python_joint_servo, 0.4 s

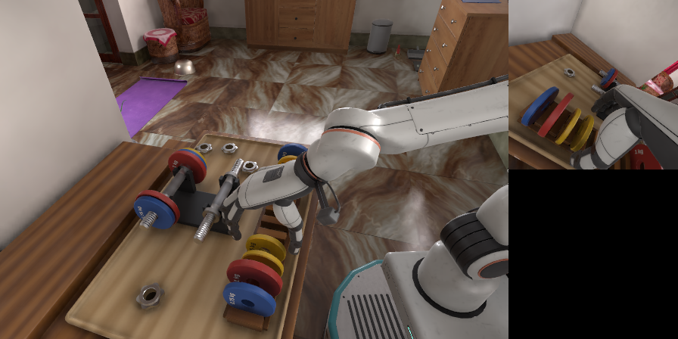R joints -3 -17 118 -31 53 15, 537 -2 82, 0 1 -100, 95 -31 0, 114, tips 31 3 177, 30 128 178, 6 147 178, -18 148 173, -40 147 146. Torso joints 221. Base. Camera 543 379 596, 2 -76 -65, -100 1 -4
arm.servo_j([-0.047, -0.300, 2.057, -0.536, 0.920, 0.263])
arm.gripper.move(0.114)
arm.move_thumb(0.031, 0.003, 0.177)
arm.move_index(0.030, 0.128, 0.178)
arm.move_middle(0.006, 0.147, 0.178)
arm.move_ring(-0.018, 0.148, 0.173)
arm.move_little(-0.040, 0.147, 0.146)
torso.move(0.221)
base.move(0.000, 0.000, 0.000)

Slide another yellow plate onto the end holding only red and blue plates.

arm.servo_j([-0.051, -0.284, 2.133, -0.548, 0.820, 0.350])
arm.move_index(0.030, 0.127, 0.178)
